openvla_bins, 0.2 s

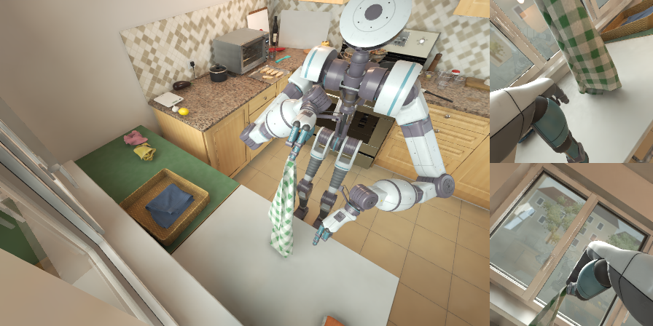R 155 -24 719, -36 93 10, -41 -6 -91, 0, tips 17 48 154, 25 62 154, 9 56 78. L 373 336 1016, -5 78 63, 84 -30 45, 80, tips 22 11 152, 22 -126 154, 8 -54 93. Base. Camera 1859, -4 -70 -71

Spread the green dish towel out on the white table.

128 126 126 127 127 129 0 128 128 128 128 128 128 128 128 128 129 124 122 112 138 138 139 128 122 128 128 134 128 128 128 128 128 128 128
